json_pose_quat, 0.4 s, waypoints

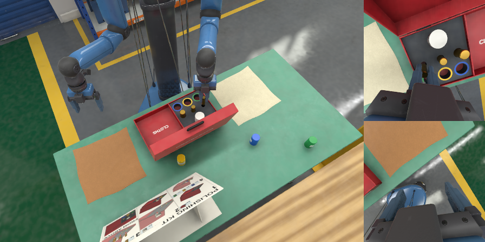R 355 -390 942, 19 -3 -98, -15 -99 0, 94. L 396 114 911, 16 -4 -99, -21 -98 0, 15. Base. Camera 998 -77 1843, -48 7 -88, 20 98 -4
{"right": {"position": [0.355, -0.390, 0.942], "rotation": [0.006, 0.992, -0.075, 0.097], "gripper": 0.094}, "left": {"position": [0.396, 0.114, 0.911], "rotation": [0.009, 0.991, -0.107, 0.083], "gripper": 0.015}, "base": [0.000, 0.000, 0.000]}

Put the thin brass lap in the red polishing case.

{"left": {"position": [0.396, 0.115, 0.909], "rotation": [0.009, 0.991, -0.107, 0.084], "gripper": 0.007}}
